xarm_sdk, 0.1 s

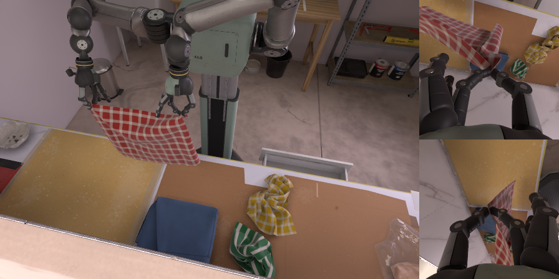R 395 -441 1232, 43 2 -90, -90 13 -42, 0, tips 0 -8 145, 23 77 145, 0 7 148, -23 84 143. L 419 -57 1299, 18 0 -98, -12 99 -2, 0, tips 0 11 143, 23 -78 145, 0 -2 146, -23 -78 145. Base. Camera 1030 170 1979, -60 -12 -79, -20 98 1
right.set_servo_cartesian([395.2, -441.0, 1232.3, -155.0, 4.4, -96.3])
right.set_gripper_position(0)
right.move_thumb(0.0, -8.2, 145.5)
right.move_index(23.0, 77.4, 145.3)
right.move_middle(0.0, 7.3, 148.0)
right.move_ring(-23.0, 83.7, 143.3)
left.set_servo_cartesian([418.7, -57.3, 1298.6, -178.7, 10.2, -172.6])
left.set_gripper_position(0)
left.move_thumb(0.0, 10.8, 143.2)
left.move_index(23.0, -77.6, 144.9)
left.move_middle(0.0, -1.6, 145.8)
left.move_ring(-23.0, -77.6, 145.1)
base.move(0.0, 0.0, 0.0)

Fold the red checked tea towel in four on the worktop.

right.set_servo_cartesian([388.5, -453.0, 1234.1, -155.0, 2.4, -94.3])
right.set_gripper_position(2)
right.move_thumb(0.0, 17.2, 130.9)
right.move_index(23.0, 77.3, 145.4)
right.move_middle(0.0, -31.5, 122.0)
right.move_ring(-23.0, 88.6, 139.6)
left.set_servo_cartesian([405.7, -61.6, 1273.8, -179.3, 9.8, -176.2])
left.move_thumb(0.0, -8.5, 132.4)
left.move_index(23.0, -78.6, 144.7)
left.move_middle(0.0, 29.7, 123.2)
left.move_ring(-23.0, -78.0, 145.3)
base.move(0.0, 0.1, 0.0)
